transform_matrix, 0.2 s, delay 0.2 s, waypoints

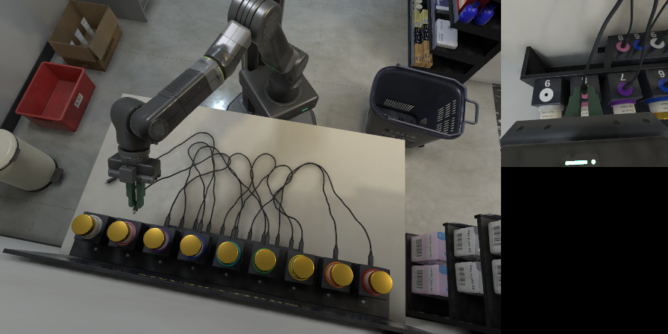R 376 -665 159, 56 -44 -70, 62 78 0, 10. Base. Camera 662 -495 882, -30 17 -94, 47 88 1
matrix: -0.551 0.623 0.555 0.376 0.439 0.782 -0.442 -0.665 -0.710 0.001 -0.704 0.159; gripper: 0.010
base: 0.000 0.000 0.000

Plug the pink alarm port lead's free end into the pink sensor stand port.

matrix: -0.551 0.623 0.555 0.390 0.440 0.782 -0.441 -0.678 -0.709 0.001 -0.705 0.152; gripper: 0.000
